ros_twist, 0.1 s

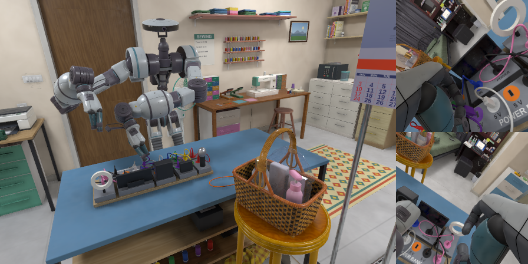R 634 -506 264, -1 0 -100, 100 1 -1, 9, tips 24 37 133, 26 79 135, 8 54 93. L 658 -334 89, 6 28 -96, -99 -6 -8, 0, tips 24 -47 133, 28 -67 136, 9 -56 78. Base. Camera 1636 -511 576, -84 40 -35, 45 89 -4

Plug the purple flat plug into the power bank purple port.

right_twist: {linear: {x: 0.000, y: 0.000, z: 0.000}, angular: {x: 0.00, y: 0.00, z: 0.00}}
right_gripper: {position: 0.009}
right_thumb: {thumb_x: 0.000, thumb_y: 0.000, thumb_z: 0.000}
right_index: {index_x: 0.000, index_y: 0.000, index_z: 0.000}
right_middle: {middle_x: 0.000, middle_y: 0.000, middle_z: 0.000}
left_twist: {linear: {x: 0.002, y: 0.002, z: -0.003}, angular: {x: 0.07, y: -0.04, z: 0.03}}
left_gripper: {position: 0.000}
left_thumb: {thumb_x: 0.000, thumb_y: 0.000, thumb_z: 0.000}
left_index: {index_x: 0.000, index_y: 0.000, index_z: 0.000}
left_middle: {middle_x: 0.000, middle_y: 0.000, middle_z: 0.000}
cmd_vel: {linear: {x: 0.000, y: 0.000}, angular: {z: 0.00}}
